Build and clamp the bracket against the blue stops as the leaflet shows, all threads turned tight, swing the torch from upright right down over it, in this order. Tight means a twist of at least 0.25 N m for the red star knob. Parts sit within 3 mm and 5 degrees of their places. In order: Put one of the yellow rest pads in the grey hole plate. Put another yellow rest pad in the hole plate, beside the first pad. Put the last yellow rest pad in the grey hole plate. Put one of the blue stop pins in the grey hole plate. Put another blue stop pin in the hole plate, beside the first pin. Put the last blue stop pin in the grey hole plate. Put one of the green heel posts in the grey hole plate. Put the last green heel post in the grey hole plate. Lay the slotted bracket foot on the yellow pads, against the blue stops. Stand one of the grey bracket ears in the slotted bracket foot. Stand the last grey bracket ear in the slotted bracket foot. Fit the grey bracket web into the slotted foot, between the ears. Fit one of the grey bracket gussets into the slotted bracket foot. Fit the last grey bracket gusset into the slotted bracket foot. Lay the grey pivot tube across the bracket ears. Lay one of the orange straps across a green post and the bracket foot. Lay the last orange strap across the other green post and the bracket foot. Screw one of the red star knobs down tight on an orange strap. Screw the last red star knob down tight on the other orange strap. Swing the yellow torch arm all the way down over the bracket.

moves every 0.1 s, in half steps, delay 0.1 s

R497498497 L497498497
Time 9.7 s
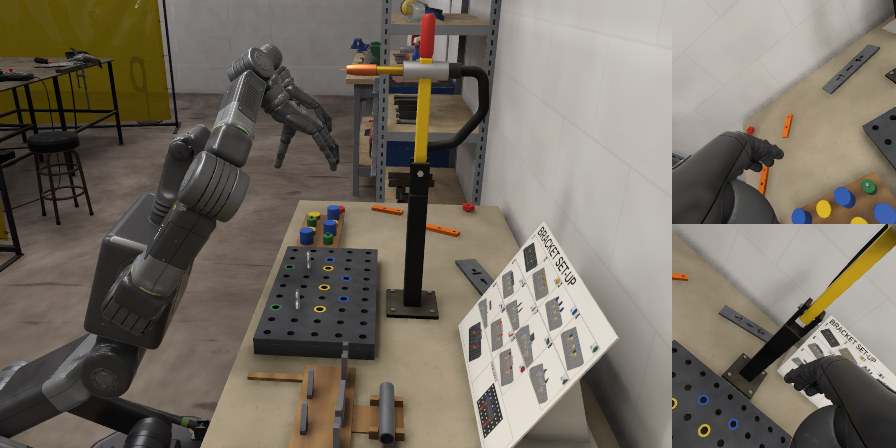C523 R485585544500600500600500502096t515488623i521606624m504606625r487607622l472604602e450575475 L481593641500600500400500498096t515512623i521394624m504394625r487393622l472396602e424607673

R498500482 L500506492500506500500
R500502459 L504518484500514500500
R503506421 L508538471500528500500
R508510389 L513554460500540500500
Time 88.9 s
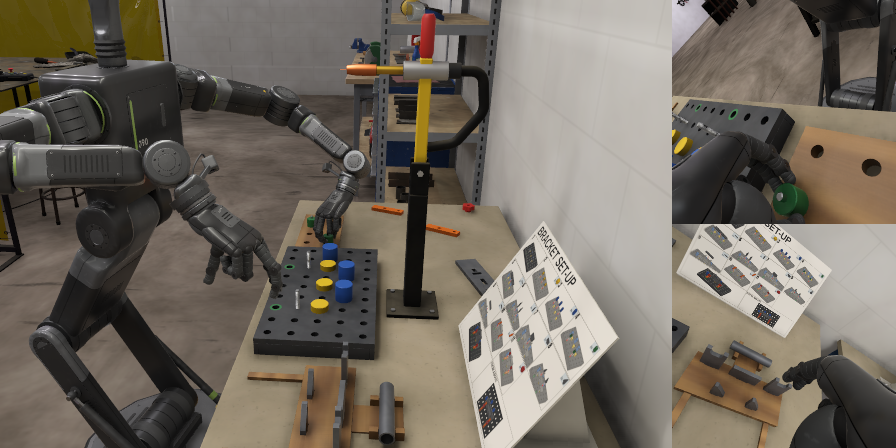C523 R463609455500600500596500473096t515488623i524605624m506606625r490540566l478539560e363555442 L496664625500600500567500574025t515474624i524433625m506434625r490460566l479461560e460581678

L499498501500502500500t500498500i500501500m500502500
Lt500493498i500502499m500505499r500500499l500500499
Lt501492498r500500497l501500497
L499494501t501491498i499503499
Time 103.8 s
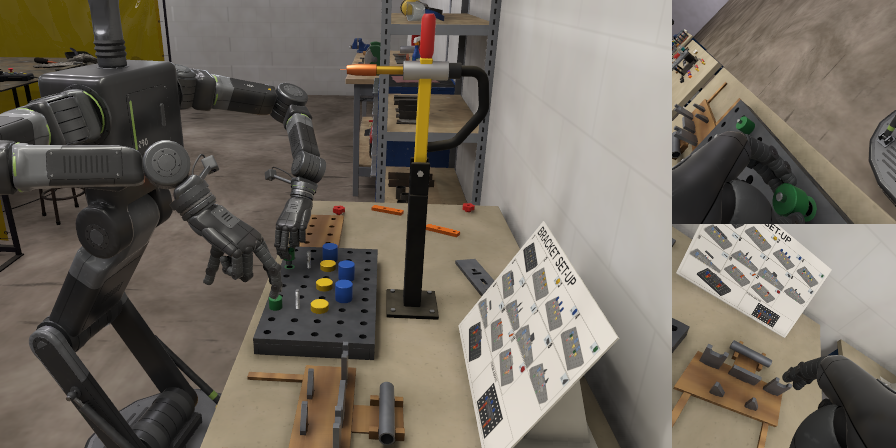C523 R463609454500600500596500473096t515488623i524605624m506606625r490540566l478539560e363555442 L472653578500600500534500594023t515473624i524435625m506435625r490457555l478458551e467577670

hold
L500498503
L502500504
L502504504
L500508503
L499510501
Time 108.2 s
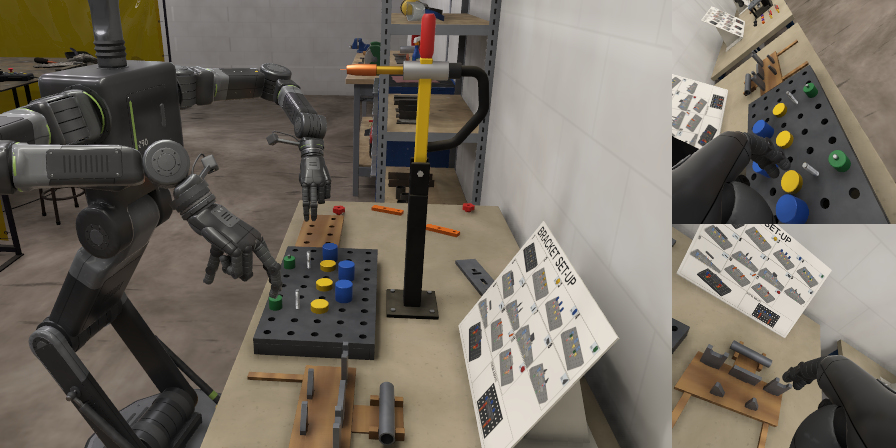C523 R463609455500600500596500473096t515488623i524605624m506606625r490540566l478539560e363555442 L487631598500600500478500598067t515494625i524412626m506412626r490460566l478461559e452564691

L553484575500442500500
L552488574501442499500
L552490574501442499500
L553492572500442500500
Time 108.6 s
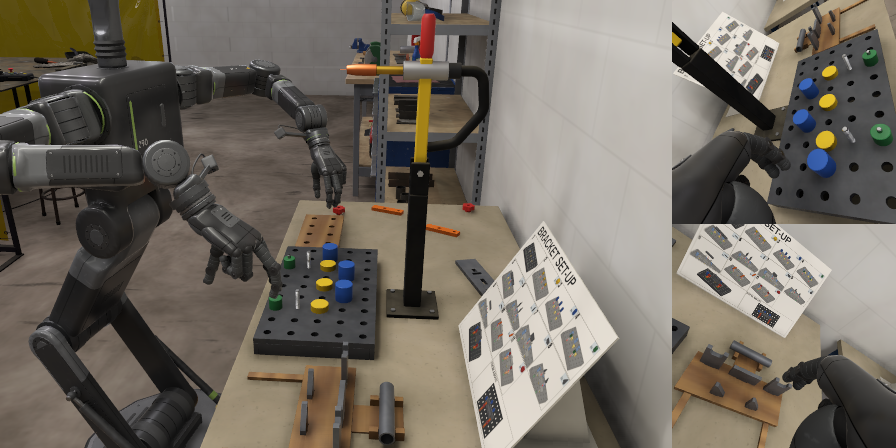C523 R463609455500600500596500473096t515488623i524605624m506606625r490540566l478539560e363555442 L497628612500600500443500582067t515494625i524412626m506412626r490460566l478461559e444563698

L554496573500442500500e475492518
L554498573500442500500e481494512
L553500572500442500500e486496509
L550502569500444500500e493496504
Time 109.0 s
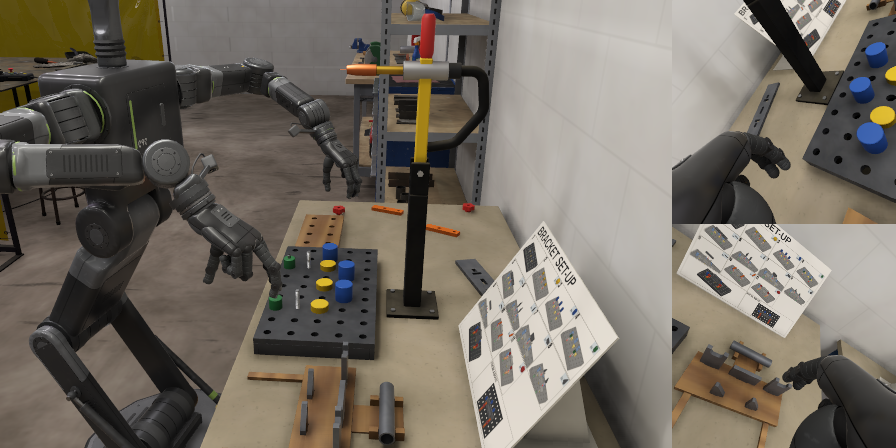C523 R463609455500600500596500473096t515488623i524605624m506606625r490540566l478539560e363555442 L505628624500600499420500559067t515494625i524412626m506412626r490460566l478461559e440562700

L547502564501448499500e496500502
L538500550501460499500
L526502536500472500500
L515500519500484500500
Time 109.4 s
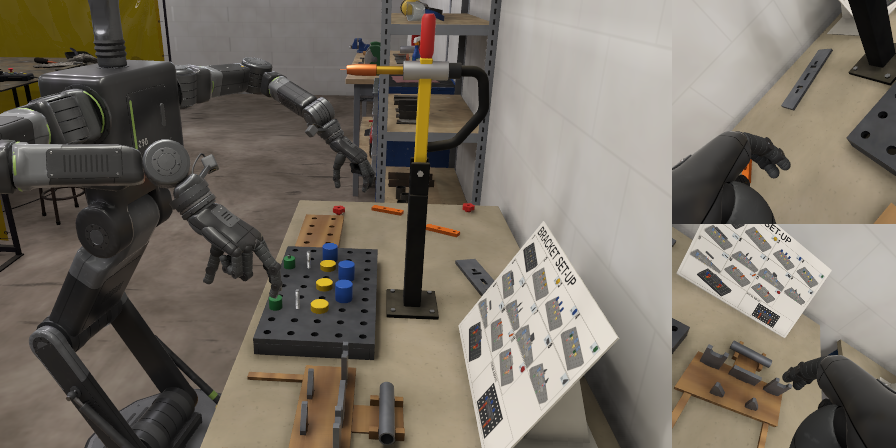C523 R463609455500600500596500473096t515488623i524605624m506606625r490540566l478539560e363555442 L514629636500600499405500532067t515494625i524412626m506412626r490460566l478461559e439562701

hold
hold
hold
hold
L499500501
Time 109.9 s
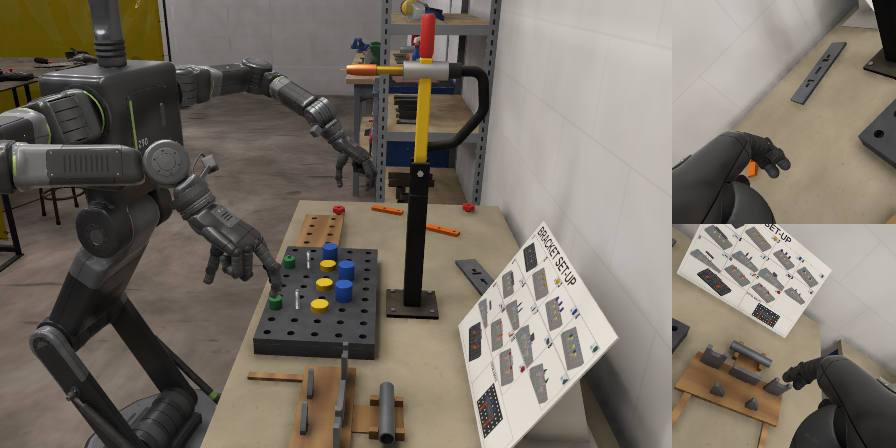C523 R463609455500600500596500473096t515488623i524605624m506606625r490540566l478539560e363555442 L515629637500600499404500527067t515494625i524412626m506412626r490460566l478461559e439562701

B501502496
B505507485
B511515468
B517522452
L507504504 B522528440
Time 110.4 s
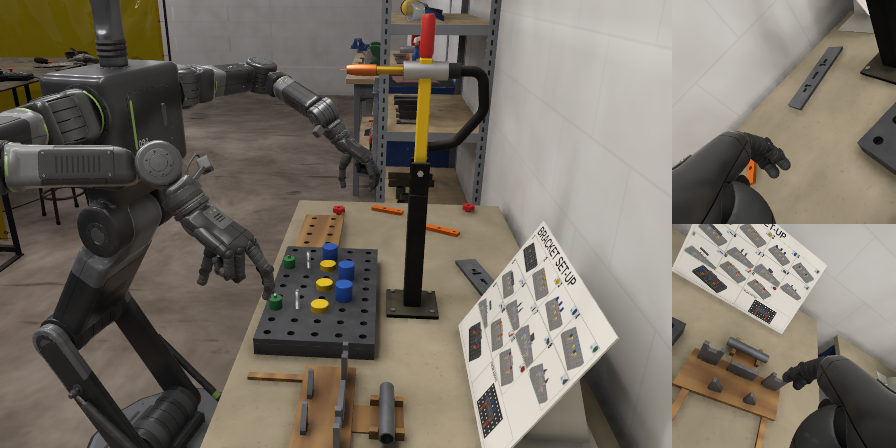C523 R458609452500600500594500467096t515488623i524605624m506606625r490540566l478539560e358555447 L521628631501600500406501533067t515494625i524412626m506412626r490460566l478461559e453562700

B525532432
B526534427
B526533427
B524530433
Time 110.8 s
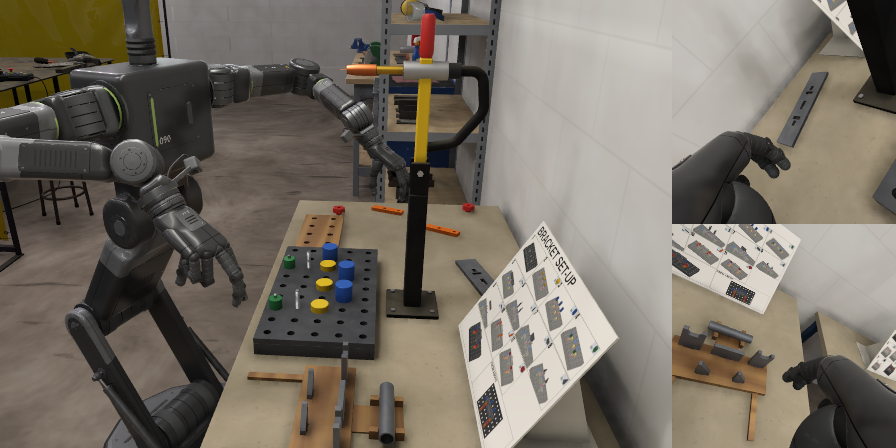C523 R450609450500600500588500452096t515488623i524605624m506606625r490540566l478539560e349555459 L541629616500600499412500548067t515494625i524412626m506412626r490460566l478461559e481562695

B521526442
B515520456
B509512473
B504504489
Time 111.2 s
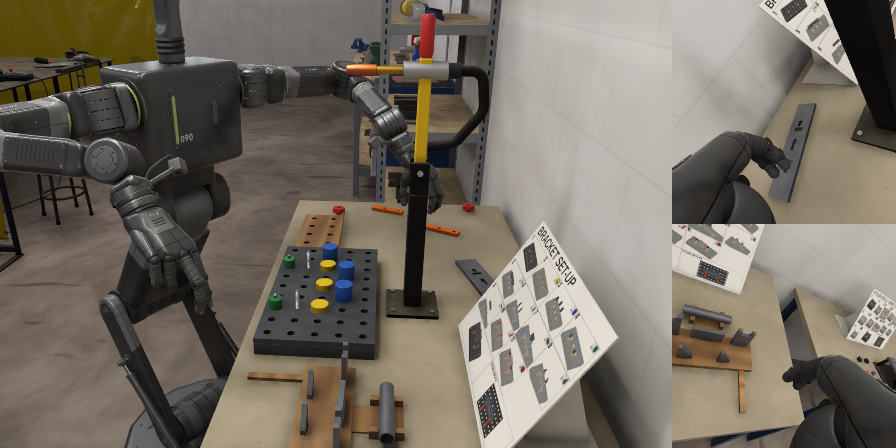C523 R438609447499600500578500437096t515488623i524605624m506606625r490540566l478539560e340555475 L557629595500600499422500563067t515494625i524412626m506412626r490460566l478461559e513562682

hold
hold
hold
hold
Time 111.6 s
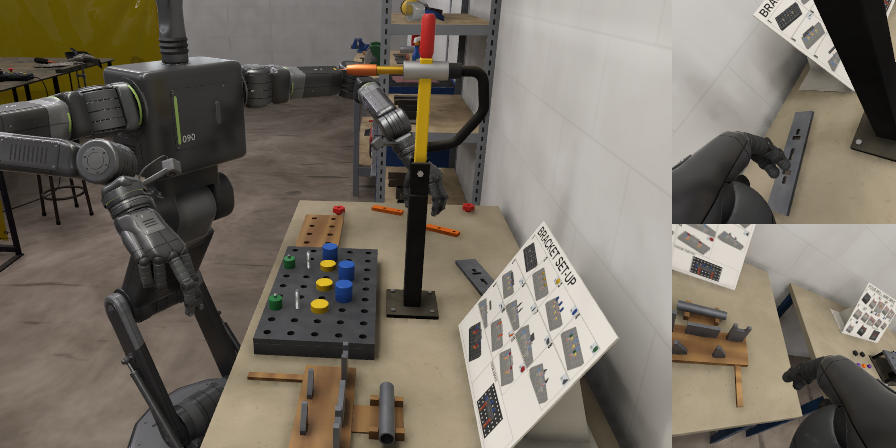C523 R436609446500600500577500436096t515488623i524605624m506606625r490540566l478539560e340555475 L557628593500600499423501564067t515494625i524412626m506412626r490460566l478461559e514562682

L517512494500492500500
L532524484500482500500
L551542469500468500500
L568554457500456500500
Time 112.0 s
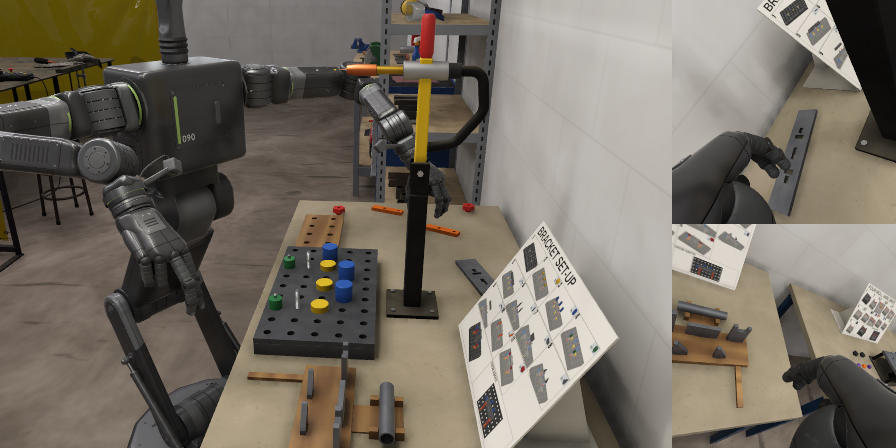C523 R437609447500600500577500436096t515488623i524605624m506606625r490540566l478539560e340555475 L560631592500600499420500560067t515494625i524412626m506412626r490460566l478461559e515563679

L581564450500448497500
L588570448500444497500
L589574447500444497500e532546376
L590574445500442497500e523546362
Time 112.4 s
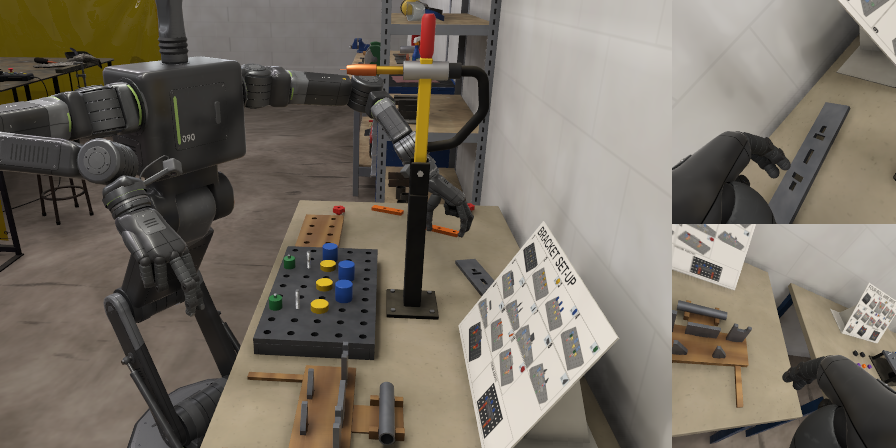C523 R437609447500600500577500436096t515488623i524605624m506606625r490540566l478539560e340555475 L574642584500600500406500533067t515494625i524412626m506412626r490460566l478461559e523569662

L586568449500446497500e512548360
L581562452500448497500e499550356
L561550464500460497500
L545534473500470497500
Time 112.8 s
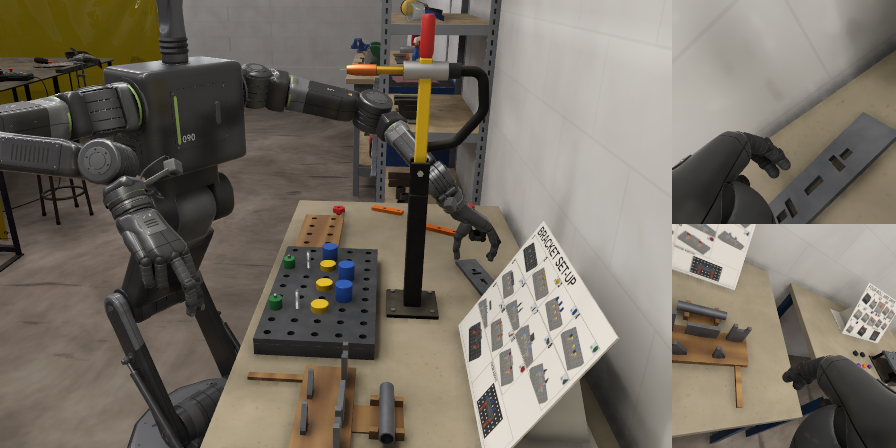C523 R437609446500600500577500436096t515488623i524605624m506606625r490540566l478539560e340555475 L593657573501600500400501494067t515494625i524412626m506412626r490460566l478461559e526580630

L522516488500484497500
L510504495
hold
hold
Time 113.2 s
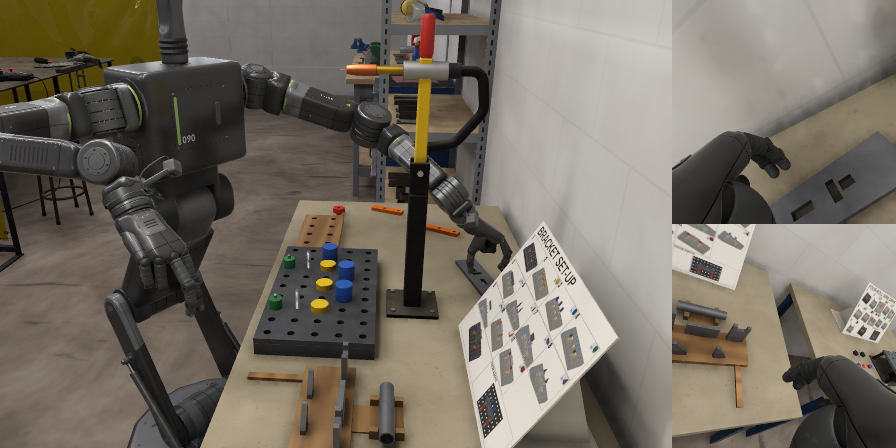C523 R437609446500600500577500436096t515488623i524605624m506606625r490540566l478539560e340555475 L597661570502600500401502484067t515494625i524412626m506412626r490460566l478461559e524583624

hold
L499512507
L499526513501500499500
L498536514
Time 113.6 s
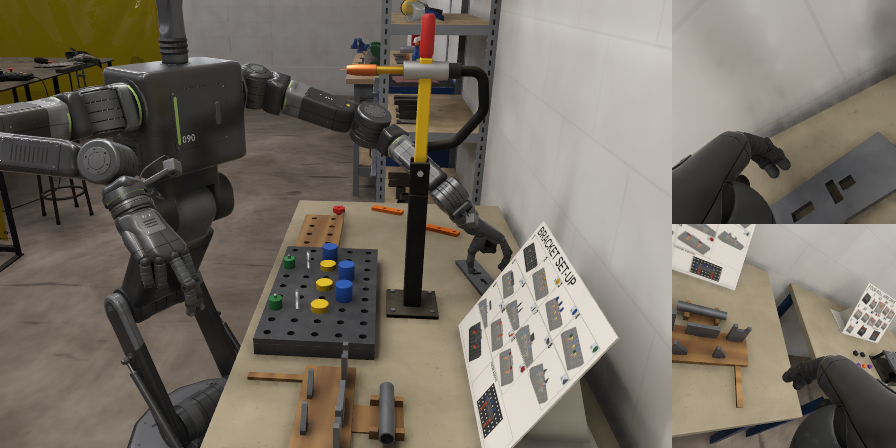C523 R437609446500600500577500436096t515488623i524605624m506606625r490540566l478539560e340555475 L597661570502600500401502485067t515494625i524412626m506412626r490460566l478461559e524583623

L499536510
L499534504
L497530503
L499518501
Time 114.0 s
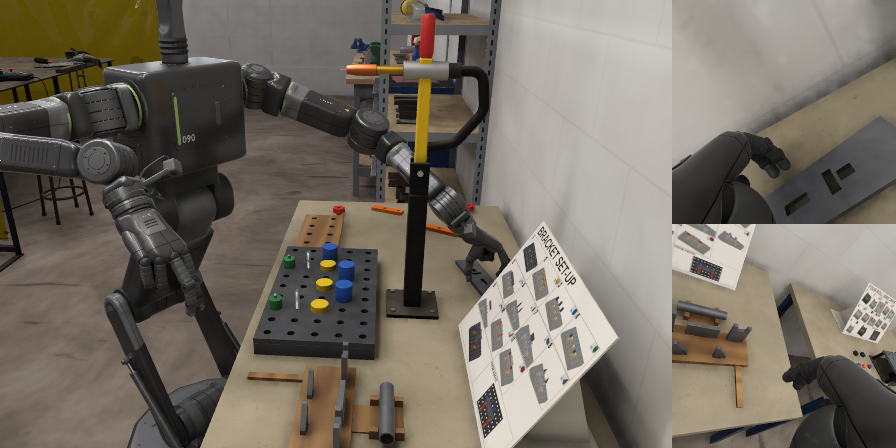C523 R437609446500600500577500436096t515488623i524605624m506606625r490540566l478539560e340555475 L597669572502600501401502485067t515494625i524412626m506412626r490460566l478461559e522588621

hold
L499502501
Lt500498500i500502500m500503500
Lt500495500i500504500m500505500
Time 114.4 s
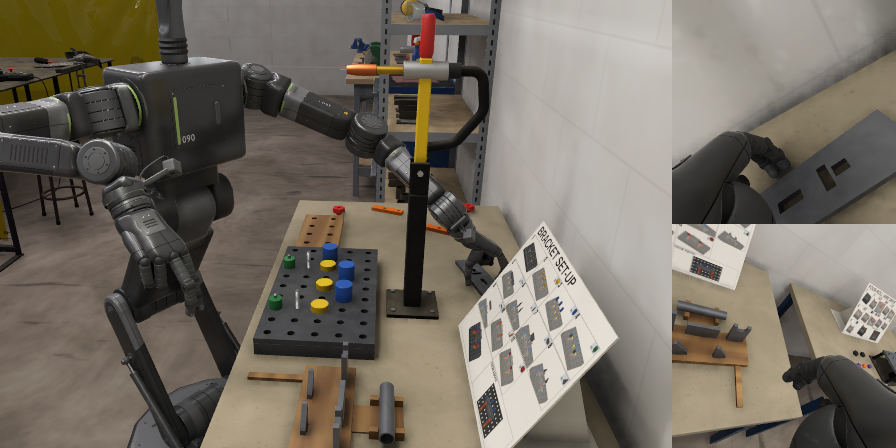C523 R437609446500600500577500436096t515488623i524605624m506606625r490540566l478539560e340555475 L597671572502600501401502484067t515494625i524412626m506412626r490460566l478461559e522589620

Li500504500
Li500504500m500505500
Lt501495500i500505500m500505500
Li500505500m500505500
Lt501495500i500501500m500500499
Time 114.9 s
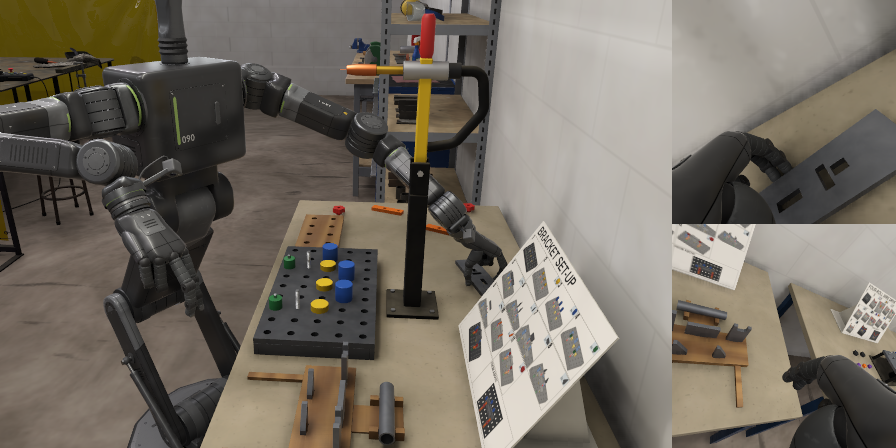C523 R437609446500600500577500436096t515488623i524605624m506606625r490540566l478539560e340555475 L597671572502600501401502485060t514493624i524417626m506418626r490460566l478461559e522589620

Lt501495500i500499500
Lt501495500m500499500
Lt501494500
hold
Lt500494500
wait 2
Lt501492500i499504500m500505499
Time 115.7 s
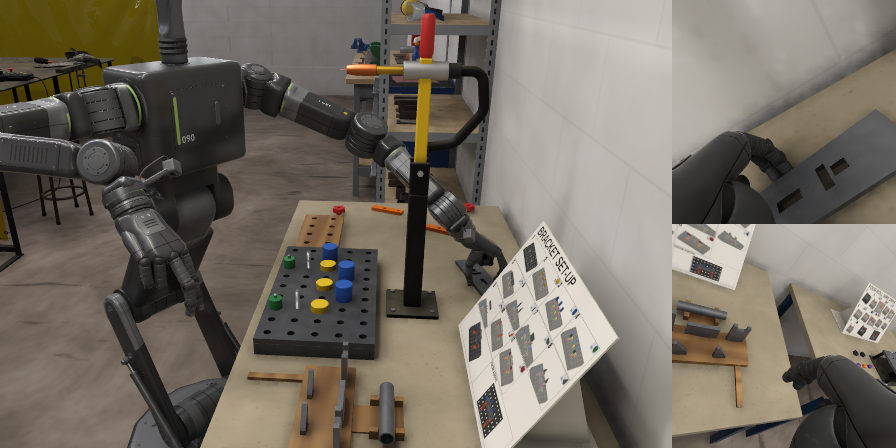C523 R437609446500600500577500436096t515488623i524605624m506606625r490540566l478539560e340555475 L597671572502600500401502485055t514488624i524418626m506418625r490460566l478461559e522589620

Lt502475496i499512499m500513497r500500498l501500498
Lt504461490i498520497m499520495r500500497
Lt504457487i498521496m499521494l501500497
Lt504456486i498522495m499522493r500500497
Lr500500497l500500498
Ll500500498
Li499522496r500500497l500500498
hold
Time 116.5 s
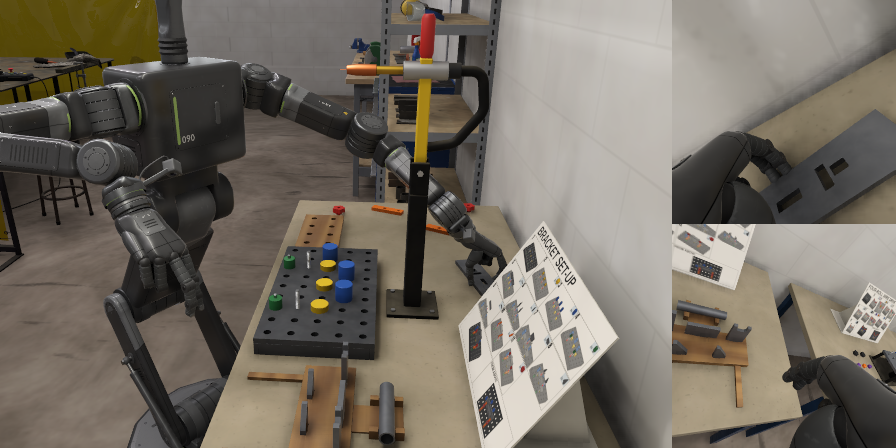C523 R437609446500600500577500436096t515488623i524605624m506606625r490540566l478539560e340555475 L597671572502600500401502485051t514486624i523419625m506420625r490460560l479461555e522589620

Lr500499497l500499498
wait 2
L502498504r500499498l500499498
L502484504
L499466507
